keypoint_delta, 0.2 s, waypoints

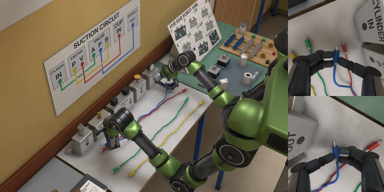R 116 1352 1456, -9 99 11, 100 9 -4, 6, tips 0 -11 126, 12 12 131, -12 11 129. L -156 1318 1045, -15 99 -6, -48 -2 88, 6, tips 0 11 126, 12 -13 131, -12 -11 129. Base. Camera 1384, 0 70 72, 100 0 0

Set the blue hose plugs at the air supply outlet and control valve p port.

R510478503487497491475498499t500510494i500489494m500492496 L530482539503500505489500512t500491494i500511494m500508496 B500500500
